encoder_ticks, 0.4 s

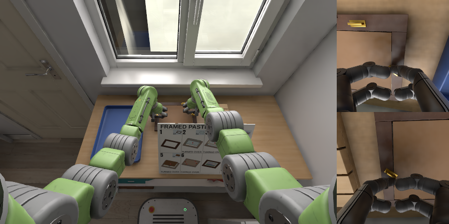R joints -5 37 22 15 22 -79 -62, 650 -154 34, 10 -1 -100, 1 100 0, 0, tips 0 -1 147, 18 11 108, -18 11 108, -18 -12 108. L joints -11 26 16 43 33 -89 -55, 619 64 33, 14 -14 -98, 2 99 -14, 0, tips 1 1 147, 18 -11 108, -18 -11 108, -18 11 108. Torso joints 815. Base. Head 0 56. Camera 106 0 850, 55 0 -83, 0 -100 0
1994,2466,2296,2213,2295,1144,1344,0,0,-1,147,18,11,108,-18,11,108,-18,-12,108,1922,2343,2225,2533,2422,1033,1426,0,1,1,147,18,-11,108,-18,-11,108,-18,11,108,815,0,0,2048,2048,2687

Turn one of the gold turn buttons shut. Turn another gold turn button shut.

1983,2409,2355,2226,2303,1124,1362,0,1,1,146,18,12,109,-18,11,109,-18,-12,108,1913,2389,2198,2494,2411,1062,1421,0,0,-1,146,18,-12,108,-18,-11,108,-18,11,108,815,0,0,2048,2048,2687
